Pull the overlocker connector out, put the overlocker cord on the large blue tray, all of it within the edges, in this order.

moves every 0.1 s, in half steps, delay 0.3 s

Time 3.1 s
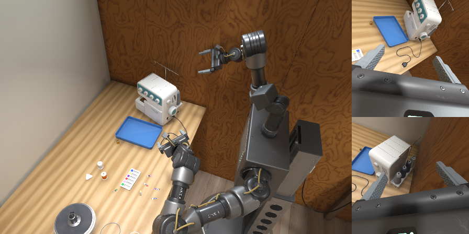C547 R545735575416547526504457590110e594662513 L505756454477551583586471542110e506741341

hold
B499500503
B495500512
B489500524
B484499536
R503496495 L505498495 B479499548
L503498495 B474499557
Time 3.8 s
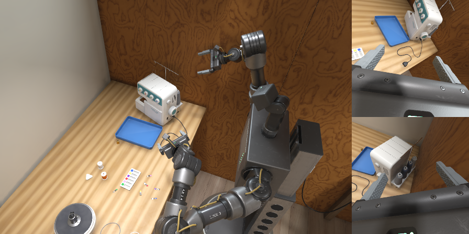C547 R542736573415547524501457590110e593662512 L506756450474551582584471545110e511741337

B471498564
R500500498 L502498498 B468498572
B466498576
B465497578
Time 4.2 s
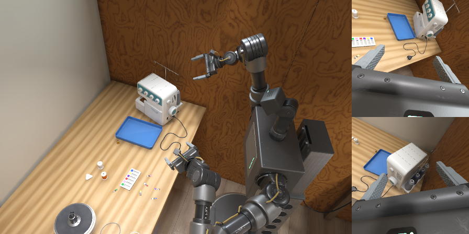C547 R532735555412547510487457589110e592662503 L516756428461551577576471558110e539741317

B465497579
B465497577
B466498573
B469498569
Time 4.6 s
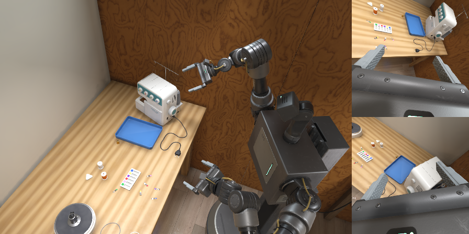C547 R523735527412547489466457584110e593663491 L537756400444550566561471574110e585741298

B472498562
B475498556
R498500502 B480499544
R499500504 L498500502 B485499532
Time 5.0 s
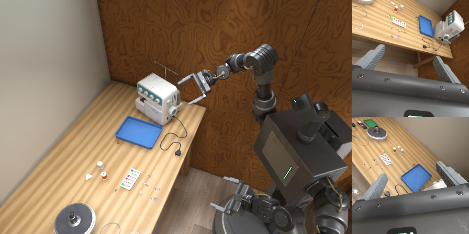C547 R520735502416547471450457575110e596663481 L561756381432550553544471585110e628741291

B490499521
L495502503
R497502503 L495502503
hold
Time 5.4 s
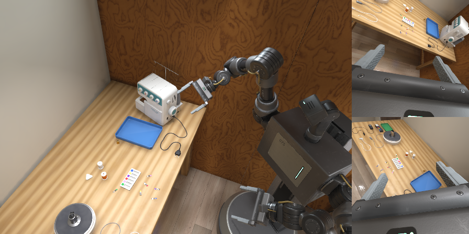C547 R521735490420547463442457569110e599662477 L574755373427550546535471589110e650741291

hold
L502498500
hold
hold
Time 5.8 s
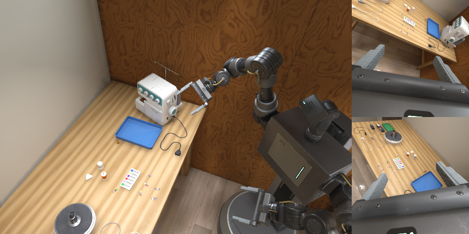C547 R521735490420547463442457569110e599662477 L573756373427551545535471589110e650741291

hold
hold
hold
hold
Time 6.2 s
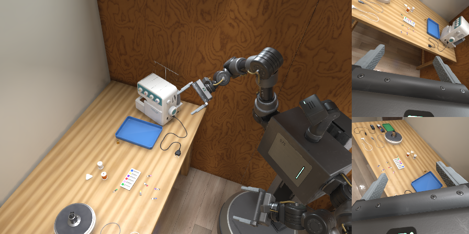C547 R521735490420547463442457569110e599662477 L573756373427551545535471589110e650741291

R500498500 L500498500
R500490500e500490500 L500490500e500490500
R500476500e500476500 L500476500e500476500
R500460500e500462500 L500460500e500462500
R502450500e502454498 L502450500e500452500
R502440500e507450495 L502440500e500444502
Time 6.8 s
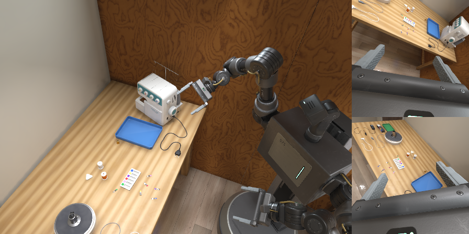C547 R521734490420547462442457569110e599660477 L573754373427551545535471589110e650739291

R500444500e505450497 L500446500e500446502
R500448500e502452498 L500450500e500450500
R500454500e500454500 L500454500e500452500
R500454502e500454500 L500452500e500454500
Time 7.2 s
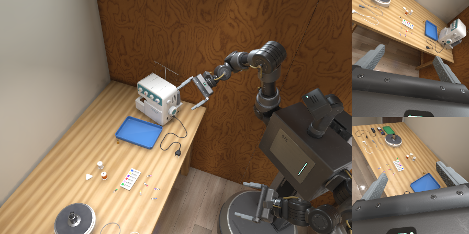C547 R521724490420547462442457569110e600651477 L574744373426550545535471589110e650729291

R500454502e500454500 L500454500e500454500
R500454500e500454500 L500454502e500454500
R500456500e500454500 L500456500e500456500
R500456500e498454502 L500456500e500456500
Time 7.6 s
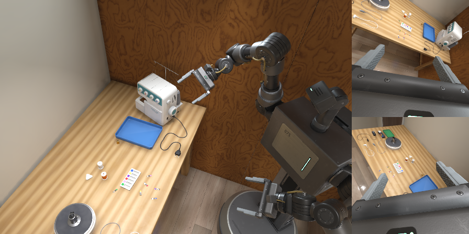C547 R521714490420547463442457569110e600642476 L573735373427551545535471589110e650720291

R500456500e498454500 L500456500e500456500
R500454500e498454500 L500456500e500454500
R500454500e500454500 L500456500e500456500
R500460500e495454503 L502462500e500460500
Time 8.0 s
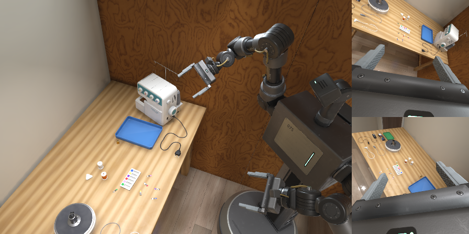C547 R521705490420547463442457569110e600633477 L573726373427551545535471589110e650711291

R500472500e492462507 L502472500e500468498
Re492478507 L500486500
hold
R500500500
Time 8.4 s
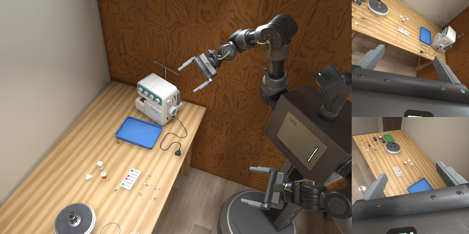C547 R521697490420547463442457569110e599624477 L574718373427551545535471589110e650703291

hold
hold
hold
R490522508502506492493
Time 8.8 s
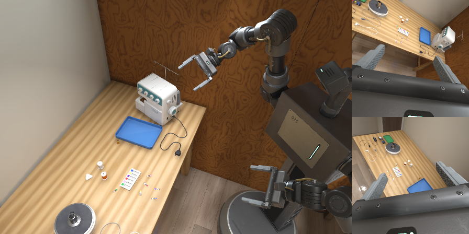C547 R521696490420547463442457569110e599623478 L573717373427551545535471589110e651702291

R480550516504514482485
R466584525504522474500
R459604530504528472486
R457616536502532472500
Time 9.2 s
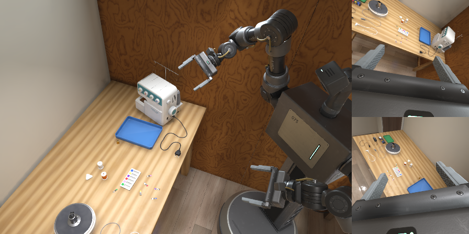C547 R520699491421550465443458570109e595625475 L574717373426550545535471589110e651702291

R462618541502534474492e405570458
R468616542501536478500e412574464
R474614543500538480493
R478614542498538481500
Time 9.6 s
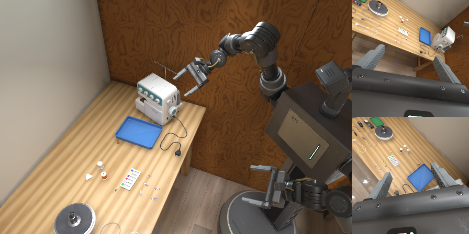C547 R512719497426565480450467580082e577637466 L573717373427551545535471589110e651702291

R482614543498540483493
R486614546499540487500
R490610547498542491492
R493610548497542495500e448610468
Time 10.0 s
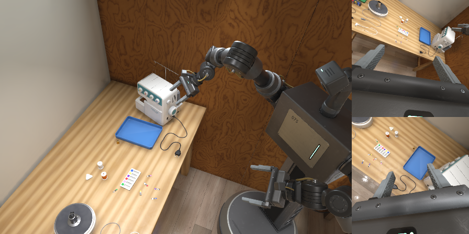C547 R507742505433575497467474591067e560654459 L574717373426550545535471589110e651702291

R498608547497542497493
R503608550496542499500
R508610549495544503492
R509608551497542505500
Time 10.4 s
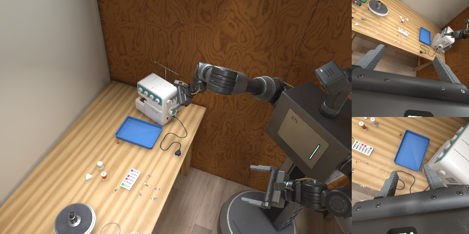C547 R505764514440579513492477597052e549676454 L573717373427551545535471589110e651702291

R515608551498542510493e485636476
R519608553497540514500
R523608554497540516500
R529606556496540518500
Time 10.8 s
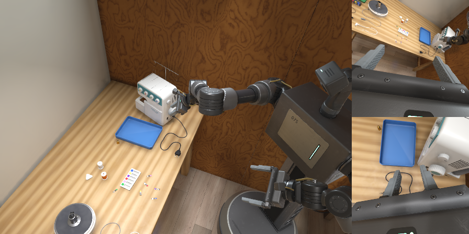C547 R506785524444578528520480596037e544702449 L573717373427551545535471589110e651702291

R531602554495538521500e526642492
R530594550496536526500e531630499
R525576543496532528500e534612502
R522556531497524524500
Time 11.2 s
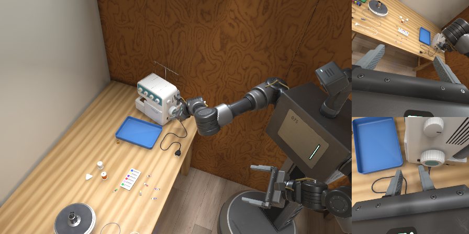C547 R511806535446574540547486587036e546730447 L574717373427551545535471589110e651702291

R516536522498518518500
R508518512500510510500
R501506504
hold
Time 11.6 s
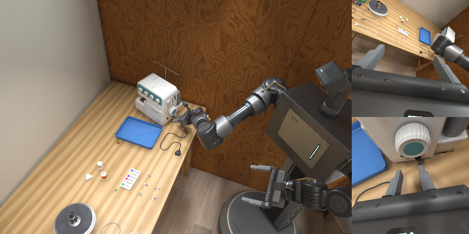C547 R516821543443566549564498577036e552747448 L573717373427551545535471589110e651702291

hold
hold
R494508517500498500500
R487518532
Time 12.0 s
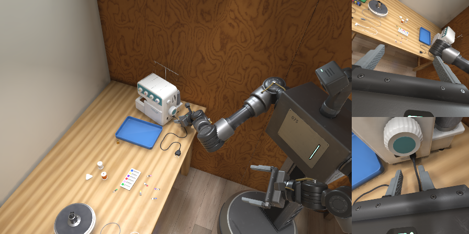C547 R516822544443564551566500575036e552749448 L574717373427551545535471589110e651702291

R481520541500498500500
R476514534e495522530
R477506528e502522521
R479502520e503520515
R487498511
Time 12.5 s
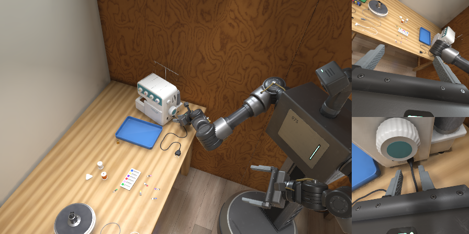C547 R514825550442564550565500576036e551753455 L574717373427551545535471589110e651702291

hold
hold
R500500500500500500464
hold
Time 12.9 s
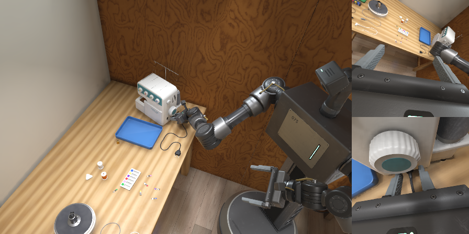C547 R510826553442564550565500576036e551755457 L574717373427551545535471589110e651702291

hold
hold
hold
hold
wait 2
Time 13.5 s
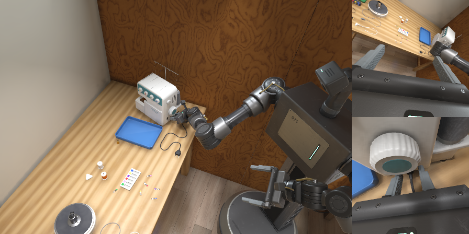C547 R510826553442564550565500576022e551755457 L574717373427551545535471589110e651702291

R500500498
R505500495
R510500490
R518500484
R528500475
R543500462
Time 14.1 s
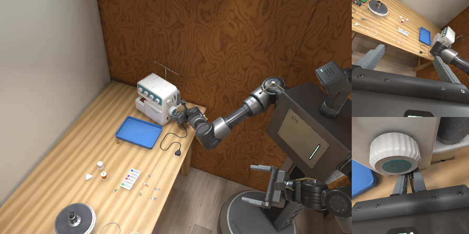C547 R510826553442564550565500576015e551755456 L573717374427551545535471589110e651702291

R552494450497500497500
R541472444489498495500
R522450439479498493500
R502430437474496490500e452374487
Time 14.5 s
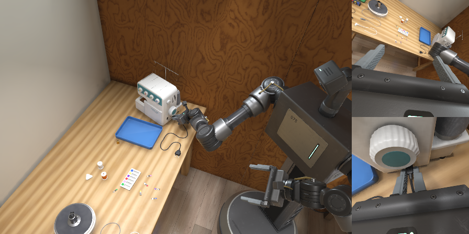C547 R515826549442564550565500576015e555756450 L573717374427551545535471589110e651702291

R490416436472496490500e436342510
R482408434472496490500e438326531
R481408430470496489500e452324543
R481408430470496487500e467322546
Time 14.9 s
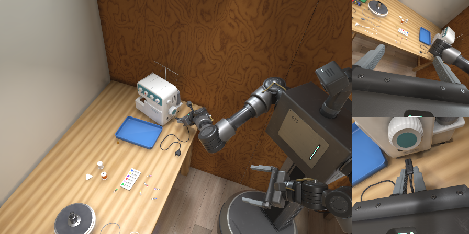C547 R519815537444572540564507577015e548735446 L573717373427551545535471589110e651702291

R481406430470494489500e486330544
R481408430470494489500
R483408431470496489500
R485406431470496487500
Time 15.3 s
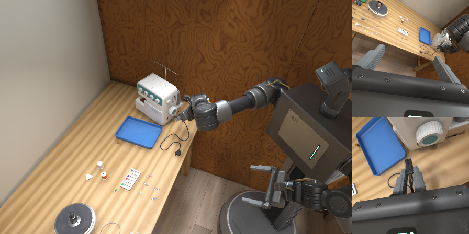C547 R515797523449582525563517576015e542702453 L574717373427550545535471589110e651702291

R487408429472494488500
R487406429474490488500
R489408428478486487500
R491408428480482487500
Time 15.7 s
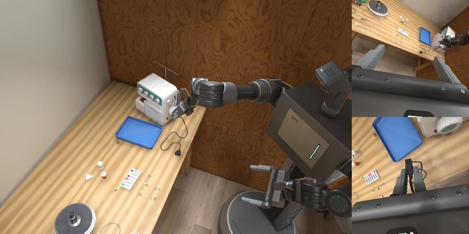C547 R512779510454589507563527573015e547678456 L574717373427551545535471589110e651702291

R491408428482480488500e550422507
R492408426480480489500
R492410426480480489500
R494420433480482489500
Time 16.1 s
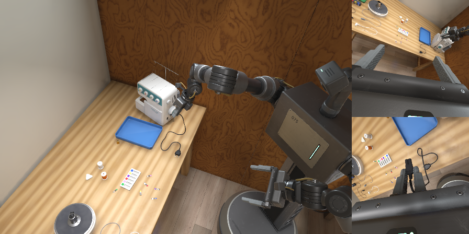C547 R510761496462592490558533575015e556662456 L574717373427551545535471589110e651702291

R495432441479482491500
R494452454479482491500
R495468466479482493500e498474557
R496484481485488495500e496480546
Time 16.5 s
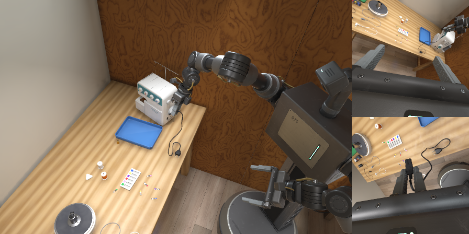C547 R509745482471592473551538577015e563651459 L574717373427550545535471589110e651702291

hold
hold
hold
hold
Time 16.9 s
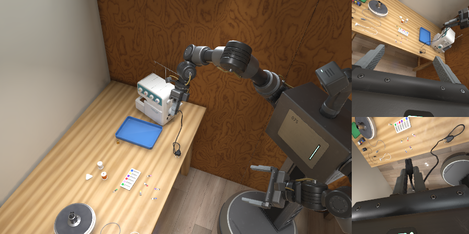C547 R508739476478589460545545577015e563648467 L573717373427551545535471589110e651702291

hold
hold
hold
hold
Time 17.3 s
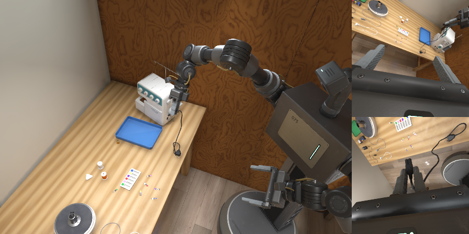C547 R508739475478589460545545577015e563648467 L574717373427550545535471589110e651702291

hold
hold
hold
hold
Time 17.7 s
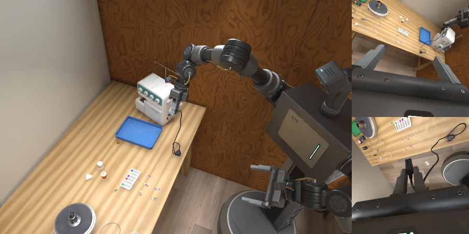C547 R508739476478589460545545577015e563648467 L574717373427551545535471589110e651702291

hold
R501476504504506501500
R502450509508514502500
R504420509510518502500
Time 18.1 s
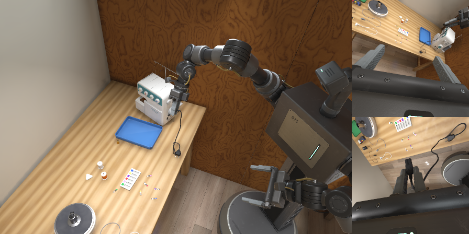C547 R508739476478589460545545577015e563648467 L574717373427551545535471589110e651702291

R506402510510518502500
R504390511510518502500
R503386513510518502500e566456498
R502386511508518502500e565458504
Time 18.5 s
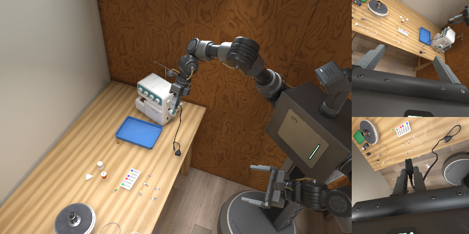C547 R509726477473591468552542574015e572641463 L574717373427551545535471589110e651702291

R504386511508518502500e559464509
R504386511507518504500e555468510
R504386509509518504500e550470515
R504390509507518504500
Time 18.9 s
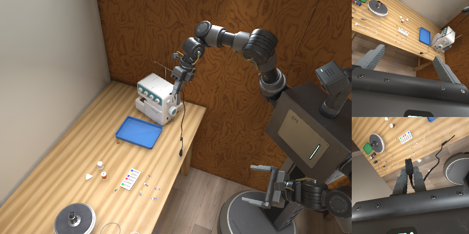C547 R509703480468592477561538569015e585633463 L573717373427551545535471589110e651702291

R501396513507518504500
R487404532507518506500
R471412549507518506500
R462430561507518508500
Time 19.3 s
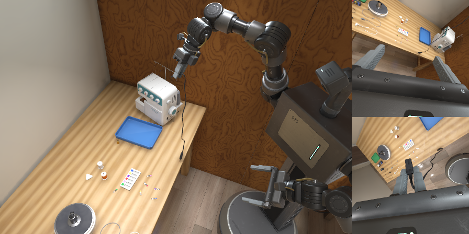C547 R510681482464592487568536563015e594628467 L574717373427550545535471589110e651702291

R457448566507518508500
R459472565507518508500
R460486561507518508500
R460496559507518508500
